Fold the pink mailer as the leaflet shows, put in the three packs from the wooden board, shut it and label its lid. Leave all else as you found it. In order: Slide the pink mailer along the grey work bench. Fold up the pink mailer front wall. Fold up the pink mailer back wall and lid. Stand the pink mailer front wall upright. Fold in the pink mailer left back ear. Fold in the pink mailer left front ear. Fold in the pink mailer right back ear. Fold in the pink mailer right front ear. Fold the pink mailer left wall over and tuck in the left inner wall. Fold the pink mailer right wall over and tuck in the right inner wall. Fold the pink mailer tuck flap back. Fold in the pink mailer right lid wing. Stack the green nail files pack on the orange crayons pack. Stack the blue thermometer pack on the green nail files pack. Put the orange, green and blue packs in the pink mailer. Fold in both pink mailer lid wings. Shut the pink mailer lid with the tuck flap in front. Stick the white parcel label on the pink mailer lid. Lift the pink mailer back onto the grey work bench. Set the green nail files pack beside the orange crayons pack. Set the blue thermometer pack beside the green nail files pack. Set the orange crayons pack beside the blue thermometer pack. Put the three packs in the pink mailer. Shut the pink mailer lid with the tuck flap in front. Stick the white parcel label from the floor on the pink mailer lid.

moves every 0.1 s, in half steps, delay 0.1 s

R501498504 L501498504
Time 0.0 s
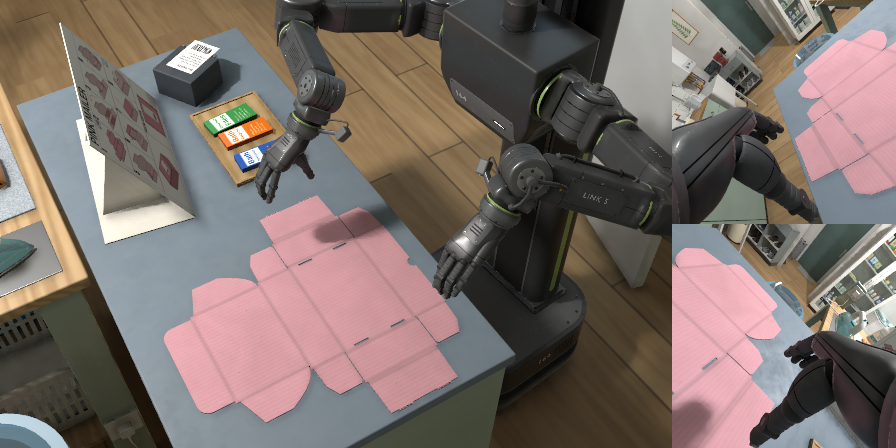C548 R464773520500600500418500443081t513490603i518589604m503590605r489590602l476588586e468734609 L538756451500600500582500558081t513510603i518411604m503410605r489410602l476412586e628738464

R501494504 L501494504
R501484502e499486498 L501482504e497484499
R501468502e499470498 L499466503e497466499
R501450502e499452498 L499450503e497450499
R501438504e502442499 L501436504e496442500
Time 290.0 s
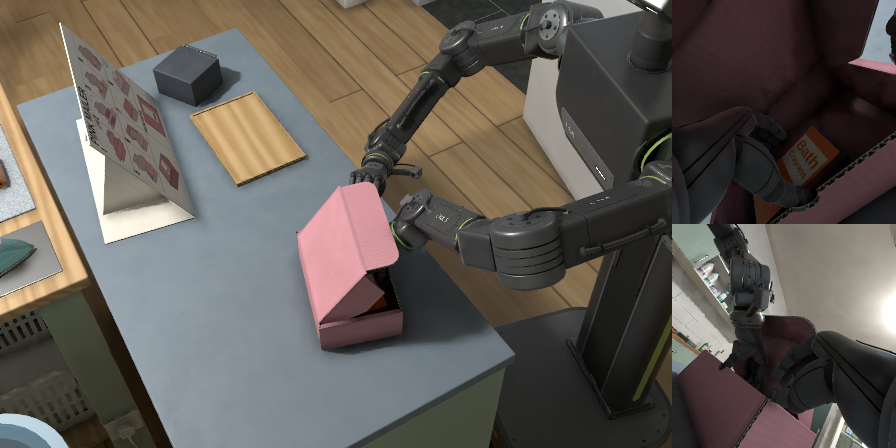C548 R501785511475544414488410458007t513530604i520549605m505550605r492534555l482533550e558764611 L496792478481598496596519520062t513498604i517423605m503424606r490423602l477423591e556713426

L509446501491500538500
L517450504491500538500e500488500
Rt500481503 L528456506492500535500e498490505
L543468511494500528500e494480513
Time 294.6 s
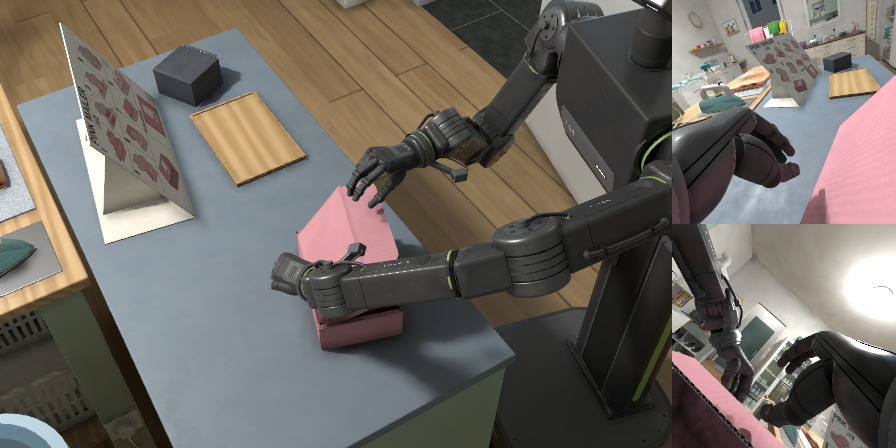C548 R499748486435562455449421465046t513510604i520568605m505569605r492534555l482533550e566789565 L468776469506588547588517455008t513471605i518450605m503451606r490450602l477448592e554720431

L494574539
L507564519
L509544507
L510524503500498500500
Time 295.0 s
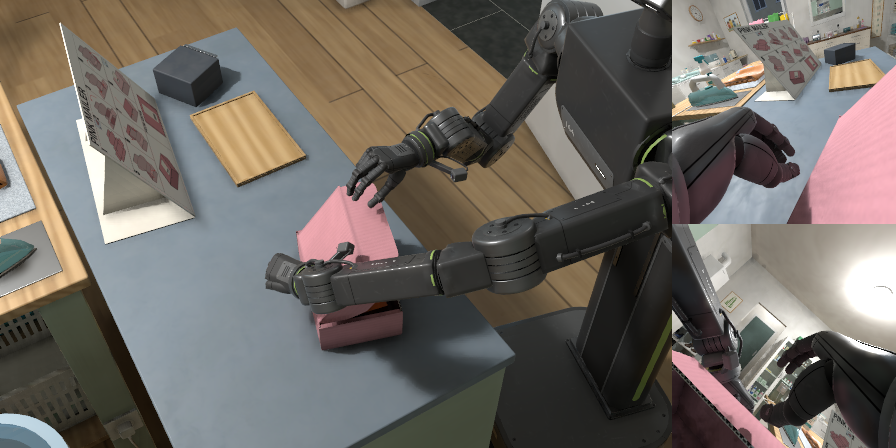C548 R499748486435561455449421465046t513510604i520568605m505569605r492534555l482533550e566789565 L466788476506588547589517457008t513471605i518450605m503451606r490450602l477448592e553729436

hold
hold
hold
hold
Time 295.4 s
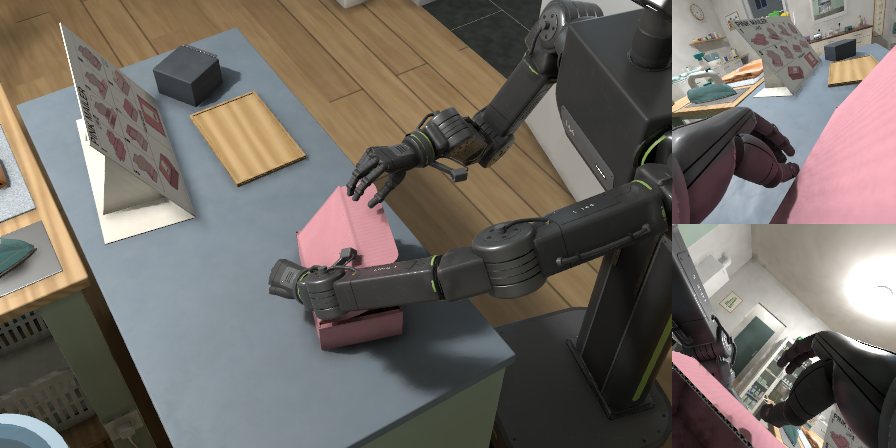C548 R499748486435561455449421465046t513510604i520568605m505569605r492534555l482533550e566789565 L467790476505588547589517458008t513471605i518450605m503451606r490450602l477448592e553730436

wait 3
R501500502
hold
hold
R503498501
hold
hold
R507506502 L507496502
R512520504 L510496503
R519532505499500503500
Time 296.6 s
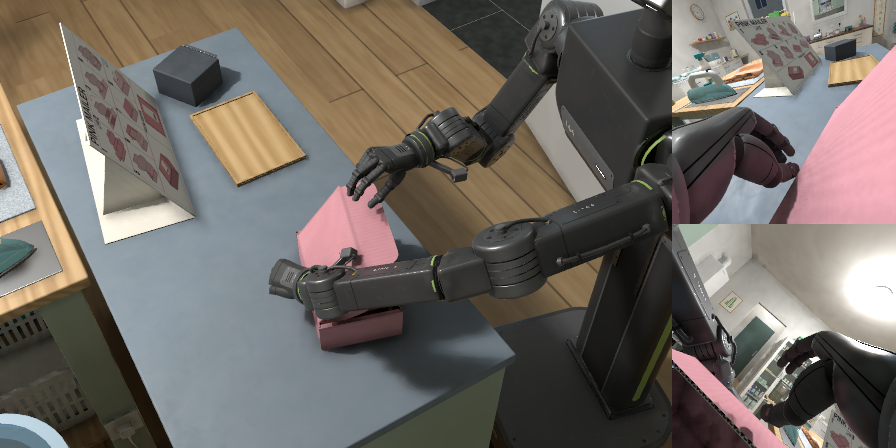C548 R500749487435561455449421465046t513510604i520568605m505569605r492534555l482533550e567789565 L467790476505588547589517458008t513471605i518450605m503451606r490450602l477448592e553729435

R524538506498500505500
R524540508497498508500 L505498502
R524540506495498508500 Lt500501500
R519542505495500508500
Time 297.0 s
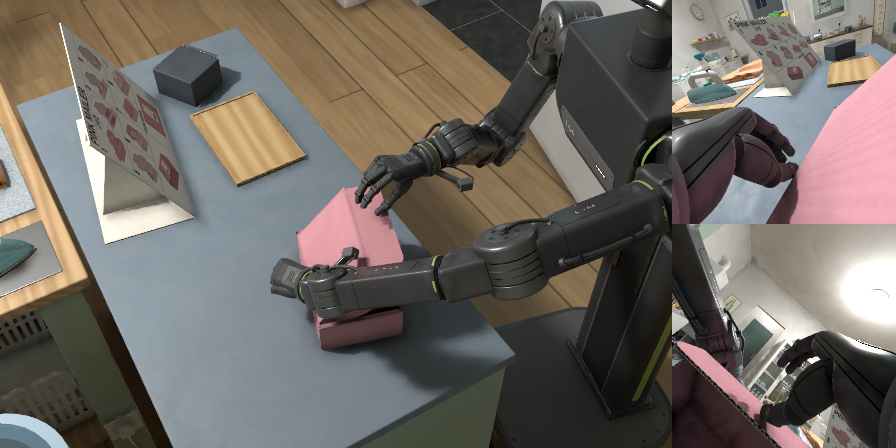C548 R503756488433558453452419467046t513510604i520568605m505569605r492534555l482533550e575792569 L468790476505588547589517458007t512470605i518450605m503451606r490450602l477448592e553728434

R514544503493500509500
R508546503493500509500
R503546503495500508500 Lt501502500
R498546501
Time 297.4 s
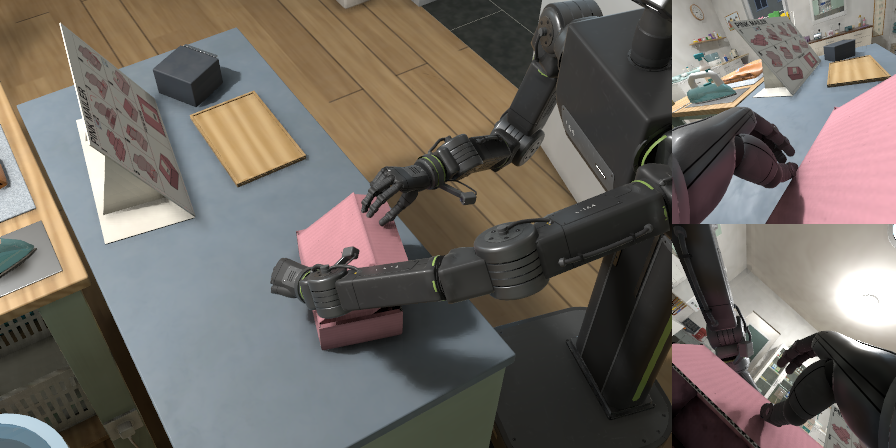C548 R505763488430553451457415470045t513511604i520568605m505569605r492534555l482533550e585794570 L468790476505588547589517458007t512470604i518450605m503451606r490450602l477448592e553729434

R491544499500500500500
R483540496501500497500t499499500
R478538493502500495500 Lt501503501
R479530495
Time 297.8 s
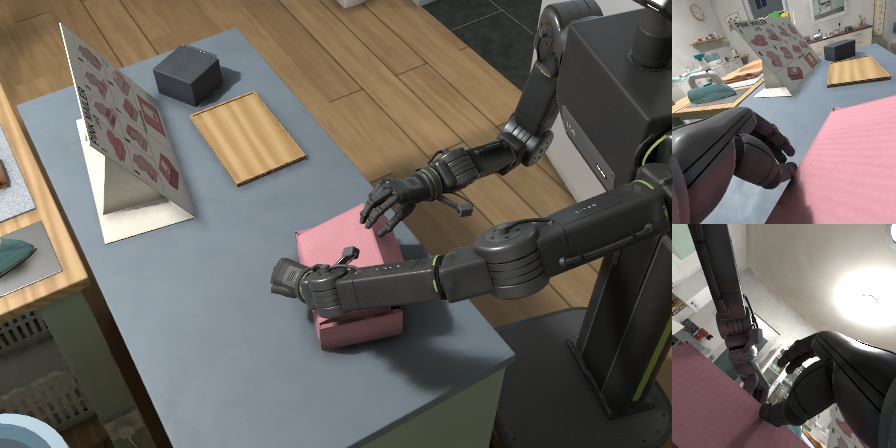C548 R503769488431553451456415470047t514509604i520568605m505569605r492534555l482533550e587795570 L468790476505588547589517458005t511468603i518450605m503451606r490450602l477448592e553729435

Lt504506502
Lt505507502
R495502498t498506500 Lt505509503
Lt506510503
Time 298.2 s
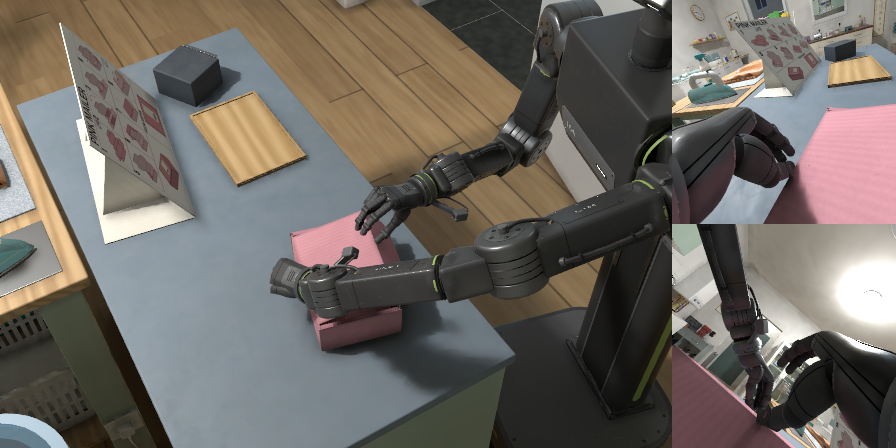C548 R502772487432555452454417469051t514505604i520568605m505569605r492534555l482533550e587794570 L468790476505588547589517458004t510467603i518450605m503451606r490450602l477448592e553729435

Rt497508500 Lt507511503
R497498499t497504501i500505500m500505500
R504492500t497498501i500511500m500510500 Lt508512502
R510480503t496491500i500515500m500515500
R512460504t497486498i500513500m500516500 Lt507512502
R512440504501500502500t498487497 Lt505510502
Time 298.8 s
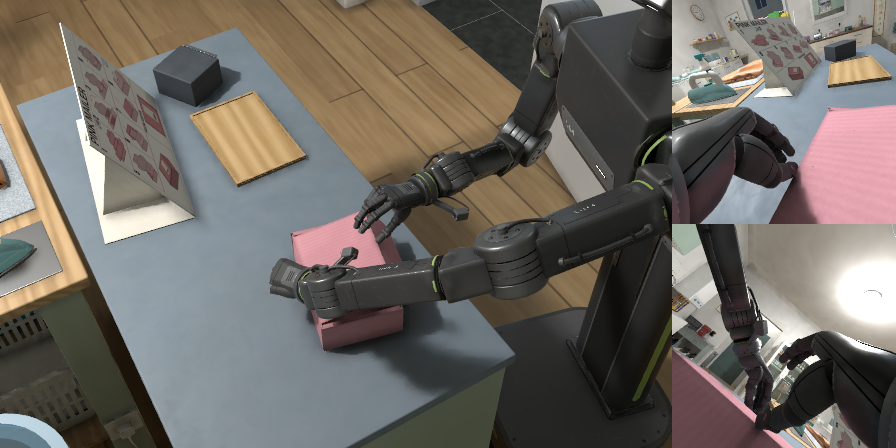C548 R503771488432555452455417469072t511497605i520582606m505581606r492534555l482533550e586794570 L468790476505588547589517458010t515473605i518450605m503451606r490450602l477448592e553729435

R507422502503500497500t500491497i500505499 Lt502505501
R501420497507500491500t501497499 Lt499499500
R491434493514500480500t502501501e404474484 Lt498496500
R483452489520500473500 Lt496494499
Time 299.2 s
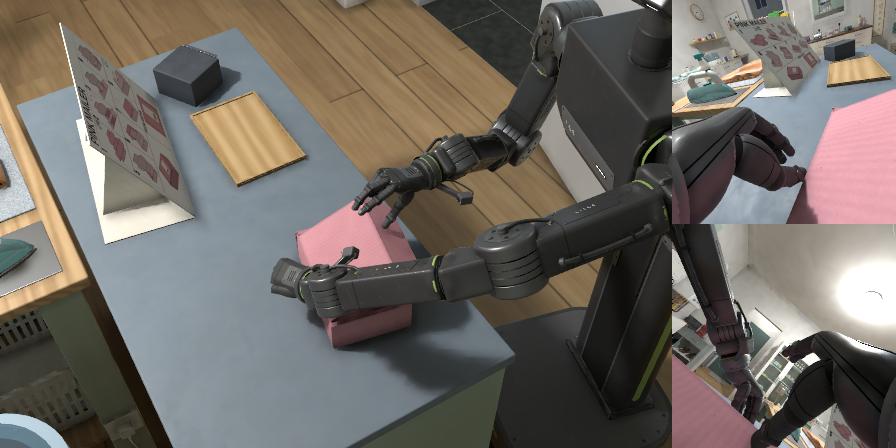C548 R503759488433558454452419467081t511487602i520589605m505589605r492534555l482533550e576792569 L468790477505588547589517458015t517478606i518450605m503451606r490450602l477448592e553729434

R479464489524500467500 Lt496494499
R478468487527498464500e391448463
R476470488527498464500e394442460 Lt498497499
R484462474524494467500e384422472
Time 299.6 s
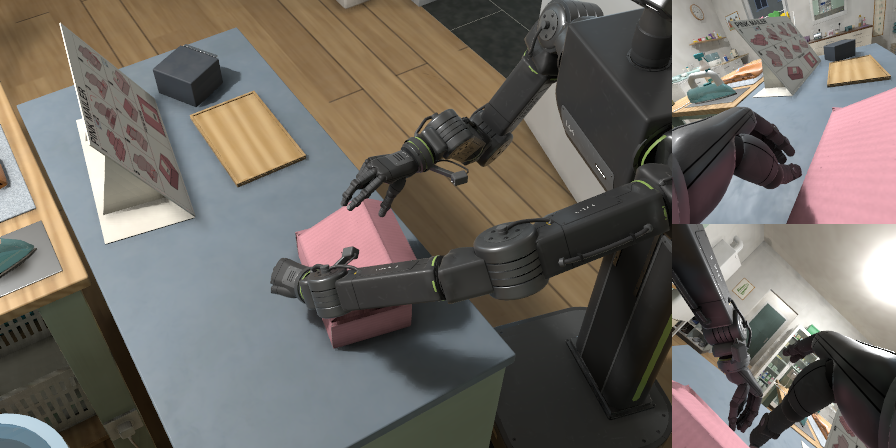C548 R499753486446576462438435457081t512489603i520589604m505589605r492534555l482533550e558784563 L468790476505588547589517458009t513472605i518450605m503451606r490450602l477448592e553728434

R500456457519488478500e340358536
R490476485519496478500e322284610
R476496516517506476500e363296611
R467504532514512475500e427362565
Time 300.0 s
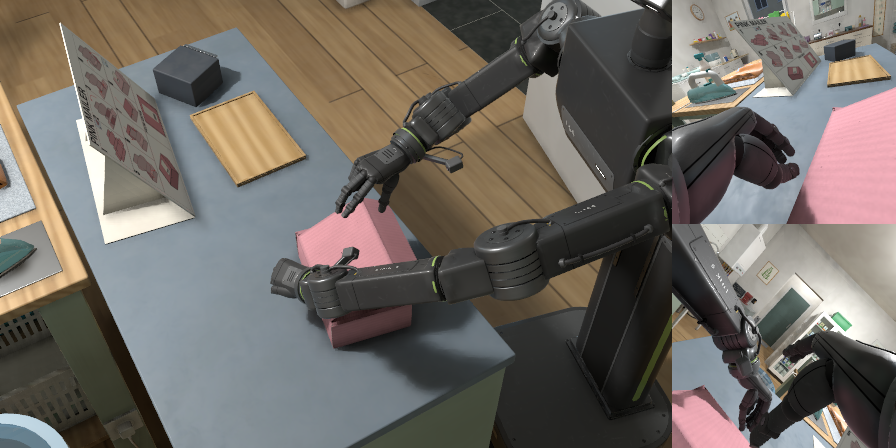C548 R498748480459586471432450447081t512489603i520589604m505589605r492534555l482533550e532757573 L468790476505588547589517458008t513471604i518450605m503451606r490450602l477448592e553728434

R481496518508506482500
hold
hold
hold
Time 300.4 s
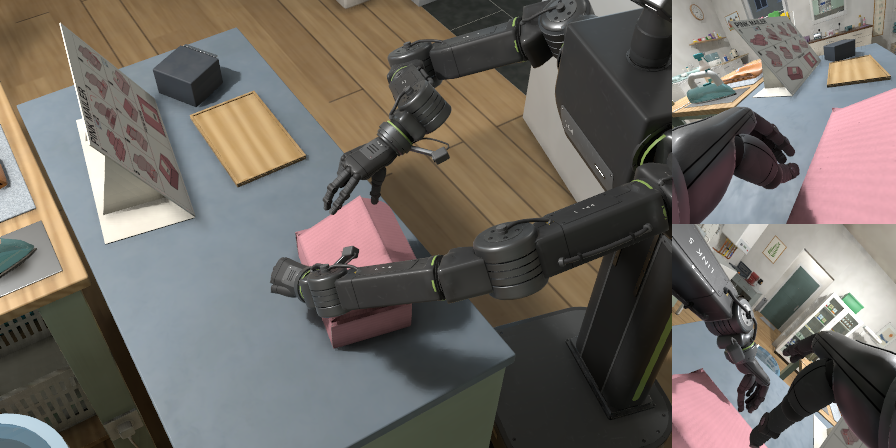C548 R495749484467591477425459448081t512489603i520589604m505589605r492534555l482533550e528748576 L468790477505588547589517458008t513471604i518450605m503451606r490450602l477448592e553728434

hold
R503500501
R515518505502498499500e502498512 L506498500500498500500
R537552511505496496500e502488533 L513498499500492500500
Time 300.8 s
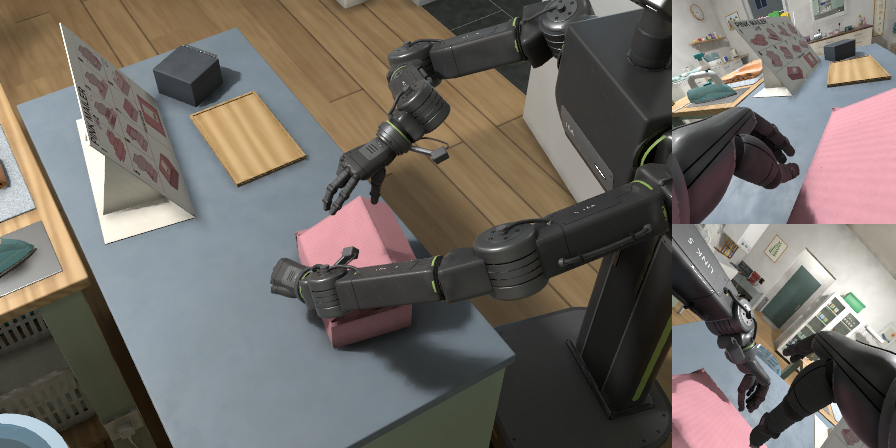C548 R495749484467591477425459448081t512489603i520589604m505589605r492534555l482533550e528748576 L468790477505588547589517458008t513471604i518450605m503451606r490450602l477448592e554728434

R555582519507494491500e504478548 L519498499500486500500
R566598526508494488500e507484551 L523498499500482500500
R559596524508494488500e513504538 L521498498500486500500
R543586518508496488500e515518522
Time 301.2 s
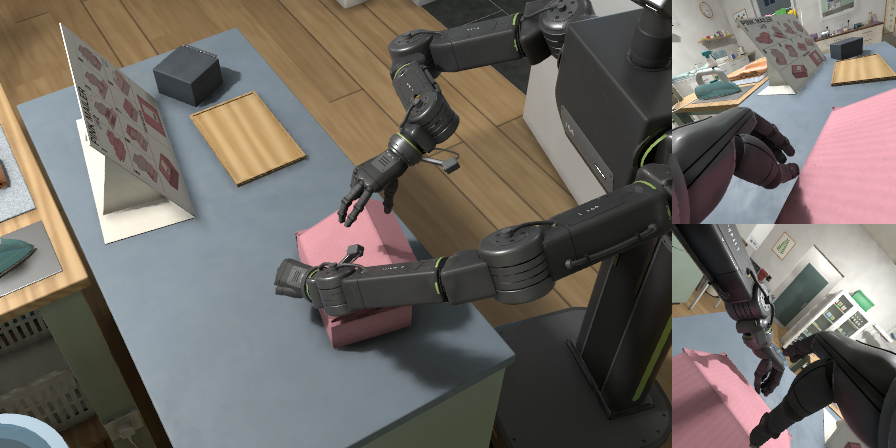C548 R503762487471594479425465444081t512489603i520589604m505589605r492534555l482533550e529747584 L470790476502588547592517465008t513471604i518450605m503451606r490450602l477448592e555724428

R523568508507498491500 L506498500500496500500
R505550502504498494500
R495536498 Lt500501501
R488526496498500501500 L504498500
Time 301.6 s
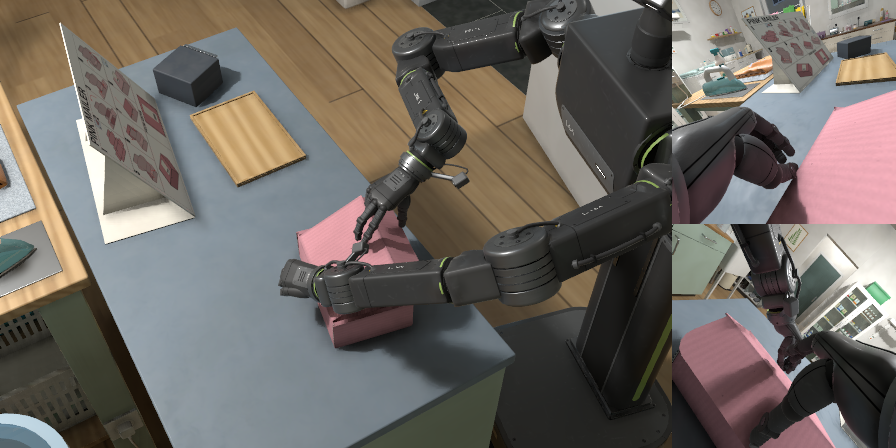C548 R507773489476595482424470442081t512489603i520589604m505589605r492534555l482533550e531749585 L471790476500588547593517467007t512470604i518450605m503451606r490450602l477448592e556723428

R483518496497500503500t500501500
R476512494494500507500 Lt501501500
R474504493493500509500t500502501
R471496492492500512500 Lt501502500
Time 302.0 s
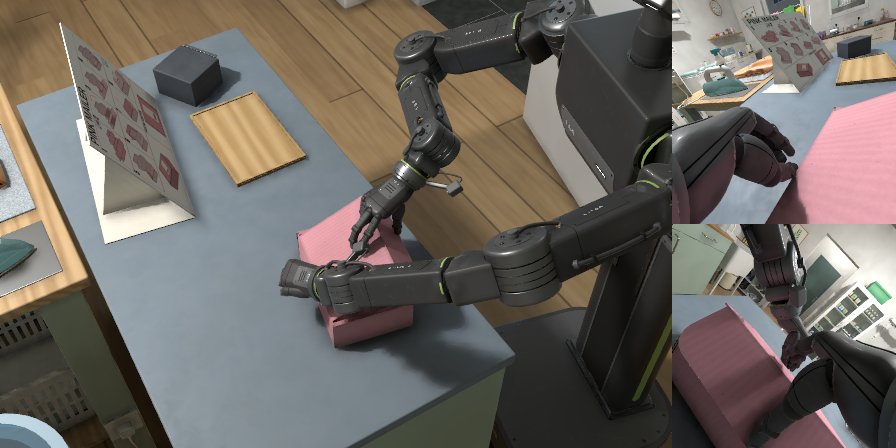C548 R504777488475595480425469442081t513487602i520589604m505589605r492534555l482533550e532751586 L471790476500588547593517467007t512470605i518450605m503451606r490450602l477448592e556723427

R471494492491500514500t499505502e508516499
R471494492489500515500
R478498493490500513500t499507502 Lt501503501
R488498496t498507502
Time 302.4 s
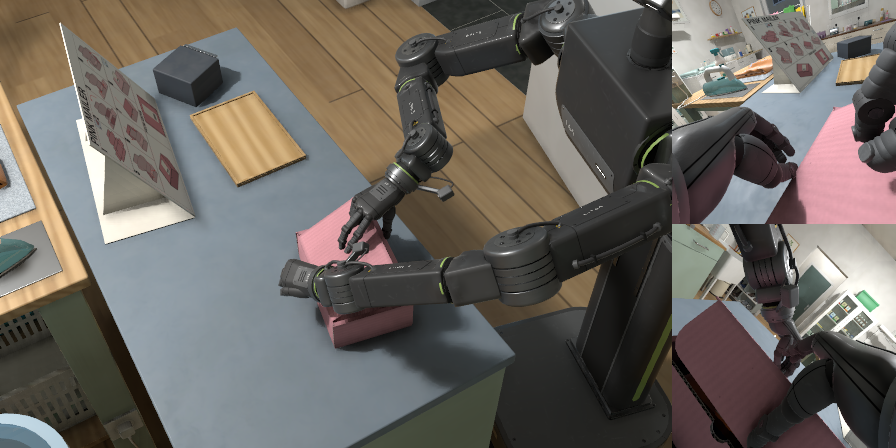C548 R498776486468591475428459444081t514486602i520589604m505589605r492534555l482533550e534754586 L471790476500588547593517467006t512470604i518450605m503451606r490450602l477448592e556723427

Rt498507502 Lt502504501
R497498499499500503500t498507502
R500498500t499508502
hold
